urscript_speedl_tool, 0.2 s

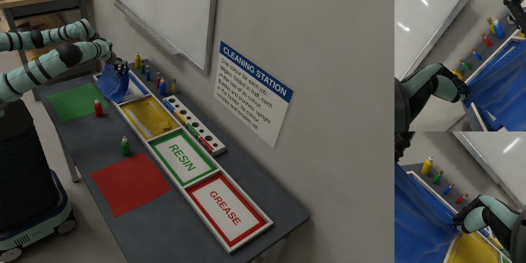R -328 923 1393, -1 100 6, 83 -3 56, 1, tips 9 29 105, 18 37 104, 3 49 105. L -424 909 1534, 1 100 1, -82 2 -57, 0, tips 13 -26 105, 18 -39 105, 3 -38 106. Base. Camera 1066, 5 68 73, 100 -7 0

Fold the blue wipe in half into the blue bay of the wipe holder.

speedl(in_tool([0.004, 0.075, 0.056, -0.02, 0.00, 0.00]), a=5) # right
rq_move(255) # right
set_thumb([0.000, 0.000, 0.000]) # right
set_index([0.000, 0.000, 0.000]) # right
set_middle([0.000, 0.000, 0.000]) # right
speedl(in_tool([-0.003, -0.081, 0.057, 0.07, 0.01, 0.00]), a=5) # left
rq_move(254) # left
set_thumb([0.000, 0.000, 0.000]) # left
set_index([0.000, 0.000, 0.000]) # left
set_middle([0.000, 0.000, 0.000]) # left
set_base([0.000, 0.000, 0.00])
